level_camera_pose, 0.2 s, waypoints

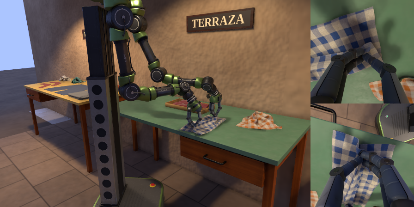R 224 510 1349, 0 100 -1, -90 1 43, 0, tips 0 -7 146, 12 5 146, -12 6 147. L 400 509 1529, 0 100 0, 90 0 43, 0, tips 0 9 146, 12 -4 146, -12 -3 147. Base. Camera 1355, -1 26 96, 100 4 0
R556627587500600499410501543000t500500500i500500500m500500500 L600627632500600500590500543000t500500500i500500500m500500500 B500500500

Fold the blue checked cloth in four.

R555629588500600500406500534000t500522488i500485492m500484492 L599628633500600500583500556000t500479489i500515493m500517491
